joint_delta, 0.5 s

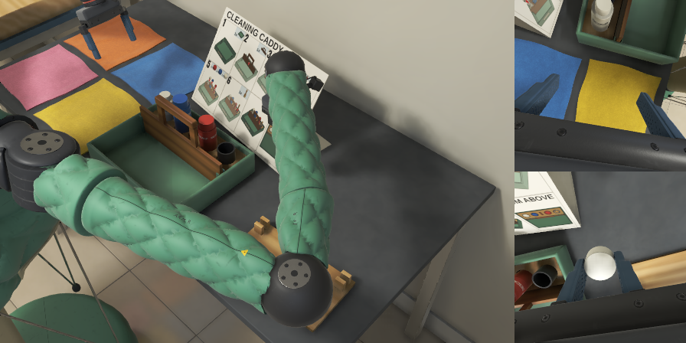R joints 79 94 -70 128 92 -93 49, 522 -538 990, 7 -2 -100, -25 -97 0, 39. L joints 83 44 -71 125 102 -82 -21, 584 37 1025, -9 -39 -92, -98 22 0, 110. Torso joints 584. Base. Camera -373 -985 1929, 59 35 -72, 51 -86 0

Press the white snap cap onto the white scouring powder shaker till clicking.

R564397461559511469659461 L499500501501499499501500 T501 B500500500
